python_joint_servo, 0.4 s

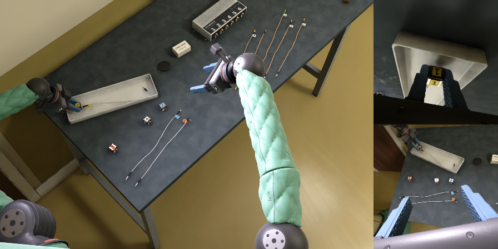R joints 113 0 -102 69 -24 63 -65, 740 375 420, -35 61 -70, 87 50 0, 80. L joints 104 126 -114 117 88 -54 157, 390 771 29, 49 -11 -86, 22 98 0, 24. Torso joints 675. Camera 278 -306 1581, 25 42 -87, 85 -53 -2
right.servo_j([1.974, -0.006, -1.789, 1.198, -0.419, 1.103, -1.135])
right.gripper.move(0.080)
left.servo_j([1.815, 2.193, -1.996, 2.045, 1.536, -0.936, 2.742])
left.gripper.move(0.024)
torso.move(0.675)

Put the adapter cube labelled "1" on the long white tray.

right.servo_j([1.975, -0.005, -1.788, 1.200, -0.419, 1.102, -1.134])
left.servo_j([1.819, 2.193, -2.013, 2.041, 1.530, -0.925, 2.738])
left.gripper.move(0.000)
